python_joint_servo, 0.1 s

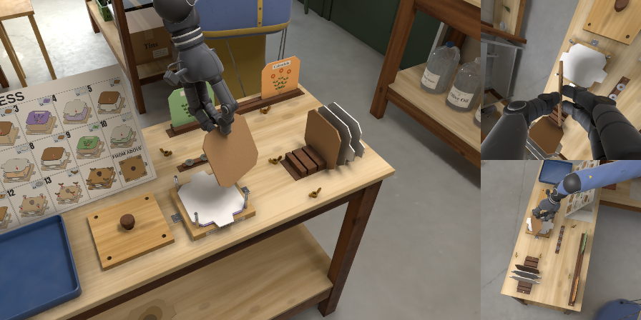R joints 124 40 -119 96 -57 16 -67, 909 -212 1077, 33 25 -91, -72 -55 -41, 0, tips 0 -11 176, 15 9 178, -15 10 178. Torso joints 603. Base. Camera 1571 -301 1626, -70 14 -70, 20 98 0
arm.servo_j([2.162, 0.700, -2.083, 1.678, -0.987, 0.282, -1.178])
arm.gripper.move(0.000)
arm.move_thumb(0.000, -0.011, 0.176)
arm.move_index(0.015, 0.009, 0.178)
arm.move_middle(-0.015, 0.010, 0.178)
torso.move(0.603)
base.move(0.000, 0.000, 0.000)

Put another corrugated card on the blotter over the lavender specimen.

arm.servo_j([2.147, 0.765, -2.068, 1.744, -0.973, 0.116, -0.988])
arm.move_thumb(0.000, 0.002, 0.169)
arm.move_index(0.015, -0.001, 0.173)
arm.move_middle(-0.015, -0.001, 0.173)
